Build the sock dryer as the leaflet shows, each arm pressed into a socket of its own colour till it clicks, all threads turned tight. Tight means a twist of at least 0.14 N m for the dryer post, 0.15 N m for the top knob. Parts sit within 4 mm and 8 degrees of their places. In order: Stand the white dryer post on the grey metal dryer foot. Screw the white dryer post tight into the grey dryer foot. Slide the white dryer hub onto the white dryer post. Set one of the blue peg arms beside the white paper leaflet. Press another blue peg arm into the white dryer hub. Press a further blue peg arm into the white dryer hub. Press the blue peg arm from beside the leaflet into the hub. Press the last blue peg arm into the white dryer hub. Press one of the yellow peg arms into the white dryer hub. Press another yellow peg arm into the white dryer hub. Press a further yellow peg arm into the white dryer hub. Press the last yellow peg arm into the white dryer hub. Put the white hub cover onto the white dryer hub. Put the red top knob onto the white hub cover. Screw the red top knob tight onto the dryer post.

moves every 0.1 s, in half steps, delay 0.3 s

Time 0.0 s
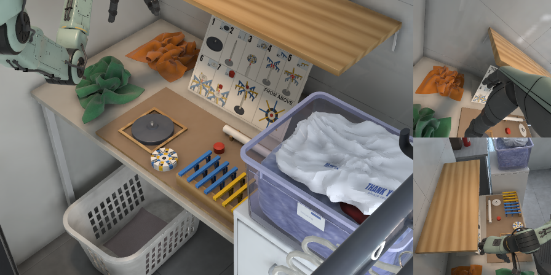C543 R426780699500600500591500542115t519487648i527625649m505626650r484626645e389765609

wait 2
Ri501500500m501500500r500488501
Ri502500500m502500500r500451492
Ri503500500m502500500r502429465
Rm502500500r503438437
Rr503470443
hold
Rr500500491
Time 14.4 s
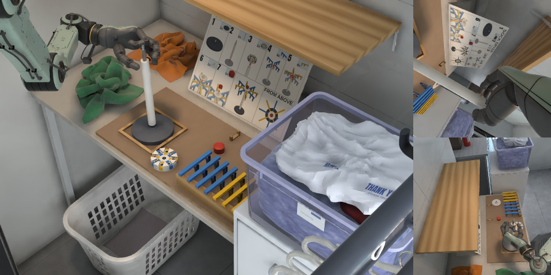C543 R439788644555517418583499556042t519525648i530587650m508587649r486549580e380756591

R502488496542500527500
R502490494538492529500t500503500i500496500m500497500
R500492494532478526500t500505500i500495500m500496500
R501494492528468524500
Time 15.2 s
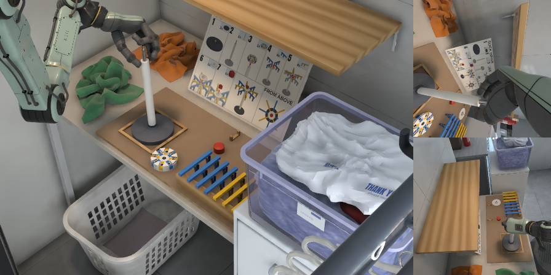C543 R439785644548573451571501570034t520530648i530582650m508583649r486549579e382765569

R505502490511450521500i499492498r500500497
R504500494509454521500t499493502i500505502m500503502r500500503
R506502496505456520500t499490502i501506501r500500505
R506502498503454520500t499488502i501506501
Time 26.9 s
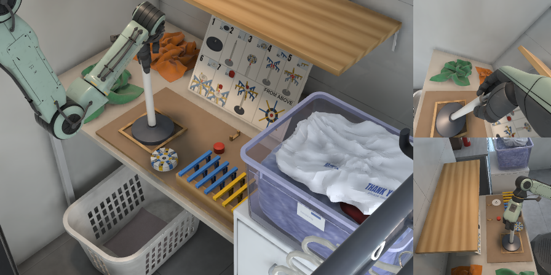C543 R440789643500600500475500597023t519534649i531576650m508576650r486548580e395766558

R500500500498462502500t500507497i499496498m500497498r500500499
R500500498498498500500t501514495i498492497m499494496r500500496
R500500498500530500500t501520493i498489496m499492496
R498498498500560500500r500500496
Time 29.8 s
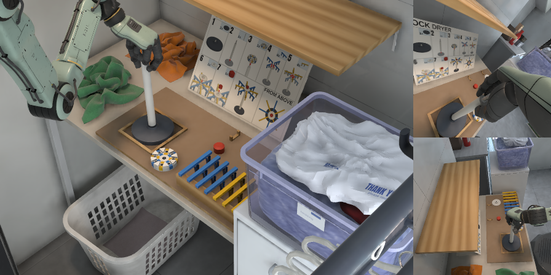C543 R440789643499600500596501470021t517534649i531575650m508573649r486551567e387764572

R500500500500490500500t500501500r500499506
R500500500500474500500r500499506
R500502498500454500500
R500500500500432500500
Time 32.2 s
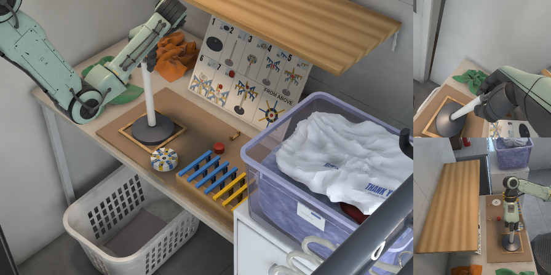C543 R440790644500600501431499573019t520536648i531575650m508574650r486549579e406761568

R498500498500580500500t502519495i499490497m499494496
R500500498500590500500m499493497r500500496
R498500500500588500500t503518495i498490497m500492497r500500497
R498500500500582498500t503517495r500500497
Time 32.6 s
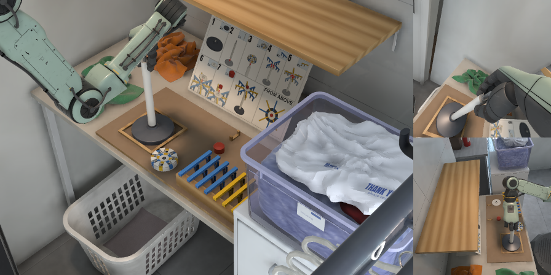C543 R440790644499600500442500581017t519537648i531575650m508572649r486549579e404762566

R498500502500578498500r500500497
R498500502500576498500i498490497r500501497
R500500502500572498500
R500500502500570500500r500501497
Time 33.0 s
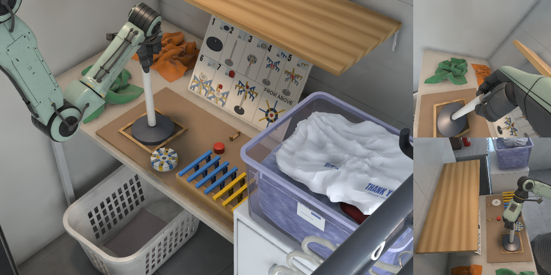C543 R440790643499600500503500600015t518538648i531574650m508570649r486549574e391767556

R500500502500568500500
R500500504500568498500m500494497r500501497
R500500504500570498500
R500500504500572498500
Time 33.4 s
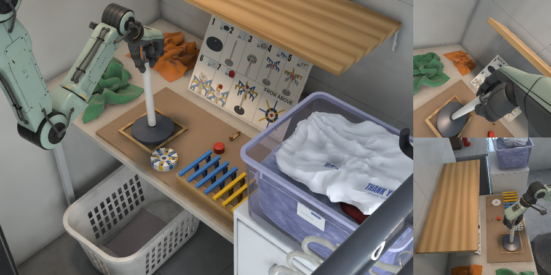C543 R440790643499600500555501584015t518538648i531574650m508570649r486550571e385768551

R500500504498576500500
R502500504498580500500
R502500504500582498500t504518494m500494498r500501499
R502500504500578498500t503512497i499494498m500496499
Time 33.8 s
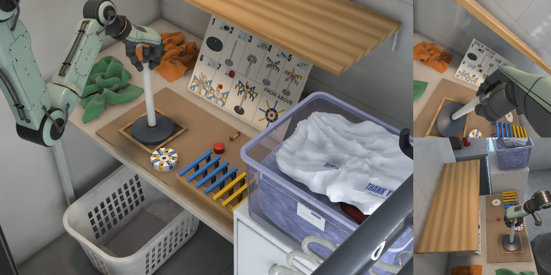C543 R440790643499600500592501538015t518538648i531574650m508570649r486551568e384767557

R502500504498558500500t501503500i500499500m500499500r500499500
R504500504498536500500t501500500i500501500m500501500r500499501
R504500504500518500500t501500500
R502500504500506500500t501500500i500502500m500502500
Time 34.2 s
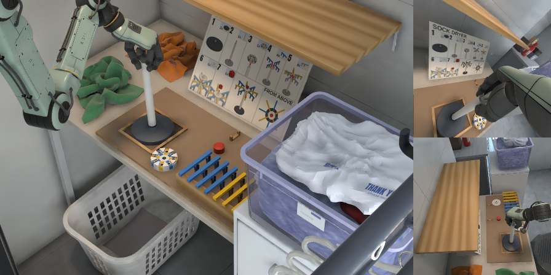C543 R440790643500600501599500486015t518537648i531573650m508570649r486552567e386765567

Ri500502500
Rt502498499i500504500m500504499
Rt502497499m500504499
Rt502497499m500504499
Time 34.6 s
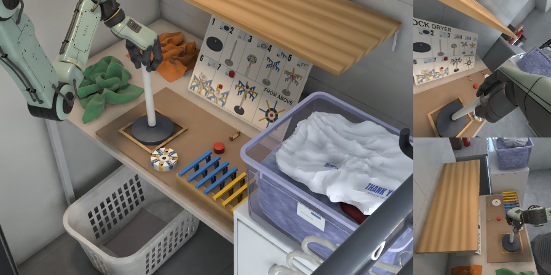C543 R440790643499600500595501470019t517535649i531574650m508572649r486551568e387764572

R500500500500496500500t501499500i500501500m500502500
R500500498500480500500i500501500m500503501r500499505
R500500498500460500500r500499506
R500498500500438500500i500501500r500499507
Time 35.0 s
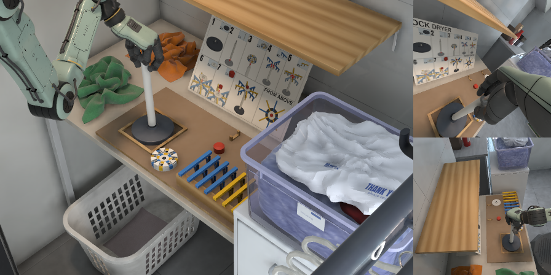C543 R440790644500600500595500470026t518532648i531578650m508576648r486551568e387764572

R500498498502422500500t501501501m500501501r500499506
R500500498502420500500r500499505
R500500498502422500500
R500500500502426500500r500500502
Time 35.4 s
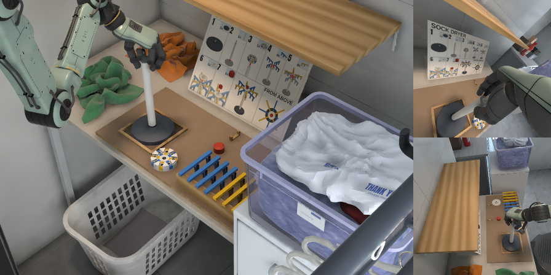C543 R440790644499600499600501499028t519532648i531579650m508579649r486550574e386766565

R500500500502430500500r500500501
R500500500502432500500
R500500500502432500500
R500500500502432500500
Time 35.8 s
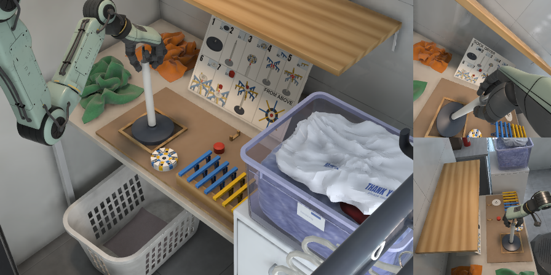C543 R440790643499600499583501556028t520533649i531579650m508579650r486549579e384768553

R502500500502432500500
R502500500500430502500
R500500500500428502500t500501500i500501500
R500500500500424502500t500505500i500497500m500496500
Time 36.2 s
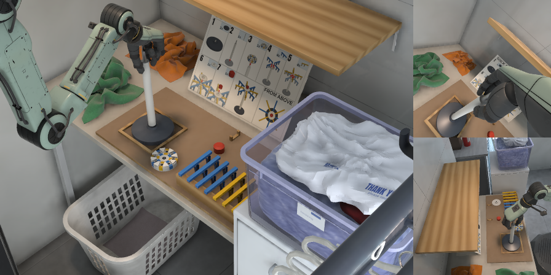C543 R440790643500600500544500590028t520533649i531579650m508579650r486549580e385768551

R500500500500418500500t500506500i500496500m500495500
R502498500500414500500t500506500m500495500
R502500500500412502500t500500499i500496500m500495500
R502500502500424502500i500496500m500495500
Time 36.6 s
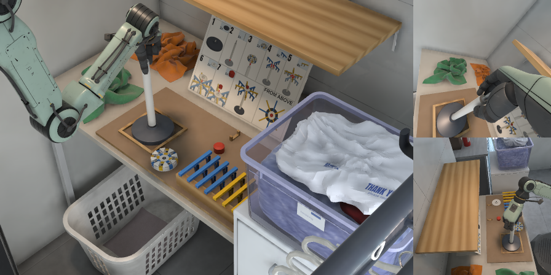C543 R440790643500600500490500599026t520534649i531579650m508579650r486549580e393766557

R500500502498448502500t500506498i500499499m500499499
R498500500498480502500t500515496i499496498m500498498r500500497
R498498498498514500500t501521495i499494498m500496498r500500496
R498498498498546500500t501520495i499492498m500494498
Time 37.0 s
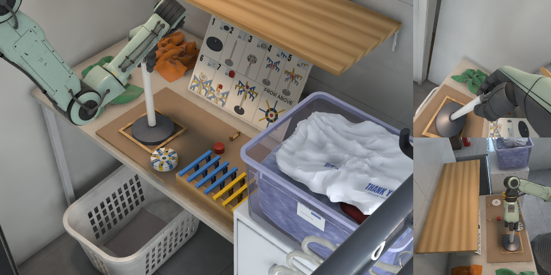C543 R440790644500600501433499574019t520536649i531575650m508572650r486549580e406761568

R498500498500576500500t502519494i499491497m499493497r500500497
R498500500500590500500t503518494r500500497
R496500502500590500500r500500497
R498500502500584498500t504518494r500501497
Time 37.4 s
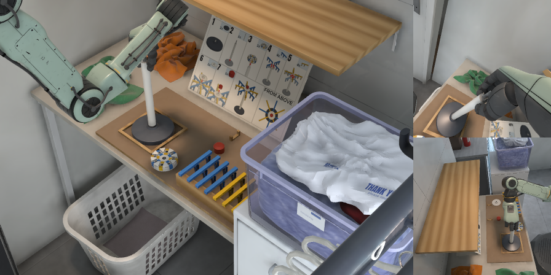C543 R441790643500600500438500578016t519540648i531576650m508573650r486549576e405762567

R498498502500580498500r500501497
R498498504500576498500
R500498504502574498500r500501497
R500498504502570498500
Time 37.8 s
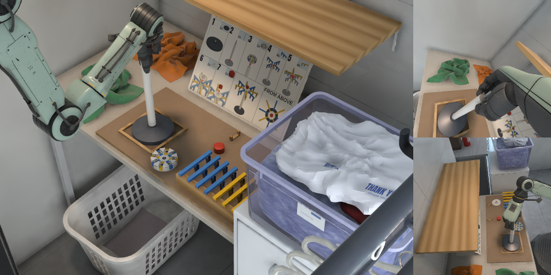C543 R440790643499600499498501600015t518539648i531575649m507572649r486549573e392767556

R500498504500568498500
R500498506500568498500t505519494i498491498m500495498r500501498
R502498506502570498500
R502498504502572498500
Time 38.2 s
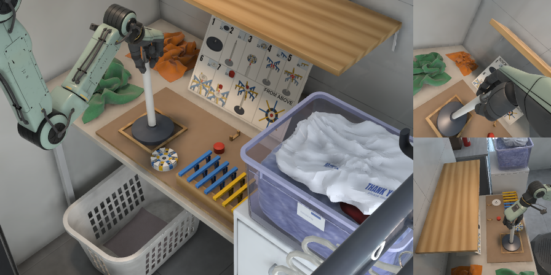C543 R440790643499600499551501586015t519539648i531575649m507571649r486550569e385768551

R502500504500576500500
R504500506500580500500
R504500506498582498500
R504500504498582498500t504516496i498493498m500496499
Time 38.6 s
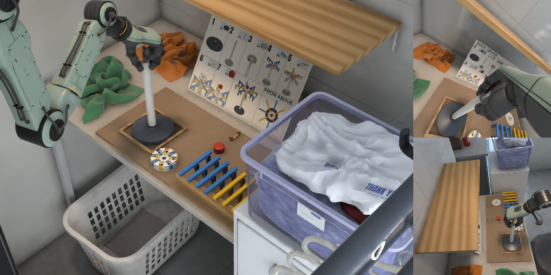C543 R440790643499600500587501549015t519539648i531575650m507571649r486551567e383768553

R504498504500566498500t502506498i499497499m500498499
R504498504500544500500t500499500i500501500m500501500
R504498502500524500500
R504498502t501500500m500501500
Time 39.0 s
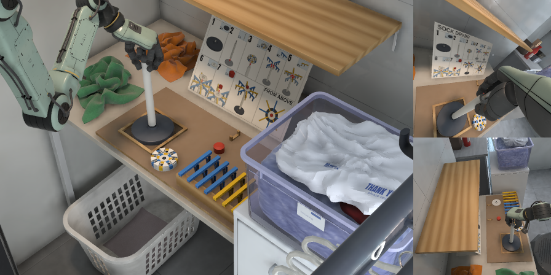C543 R440790643499600500600501491015t519539648i531575650m507571649r486551567e386766566

Rt502501500i500502500m500501500
Rt502499500i500503500m500503500
Rt502498499i500504500m500505500
Rt502498499i500502500
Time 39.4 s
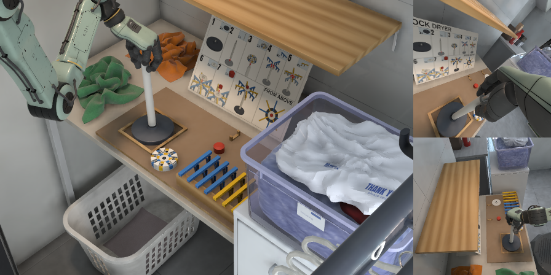C543 R440790643499600500595501470020t517536649i531576650m507572649r486551567e387764571

R502500500500498500500t502498499m500502500
R502500500500484500500t500499500
R500500498500468500500
R498500498500444500500t499501500
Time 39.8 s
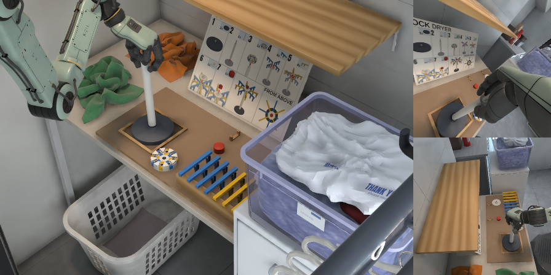C543 R440790644499600500595501470025t519534648i531579650m507577649r486551567e387764572

R500500500500426500500
R500500498502420500500t500500501m500501500r500498505
R500500498502420500500m500502500r500499506
R500500500502424498500r500499506
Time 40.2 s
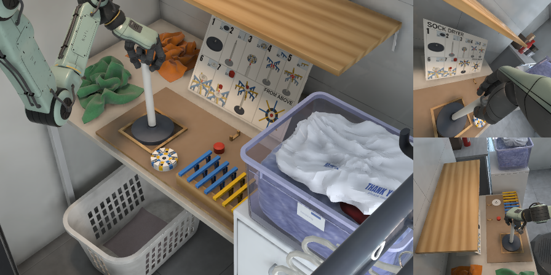C543 R440790644499600499600501495027t519533648i531579650m507577649r486551567e386766565

R500498500504428500500m501501501r500499506
R500498500502432500500r500499506
R500500500502434500500m501501500r500499505
R500500500502434500500
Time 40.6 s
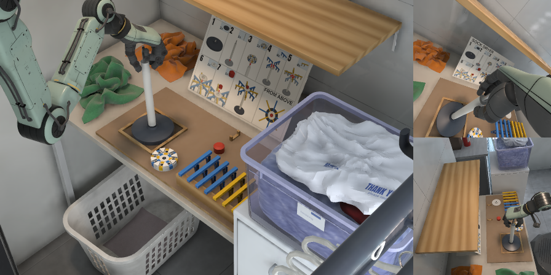C543 R440790643500600499585501552028t519532649i531579650m507579649r486550573e384768553

R502500500502432502500
R502500500500430502500r500500501
R502500500500428500500
R502500500502424500500t501505499i500498500m500498500
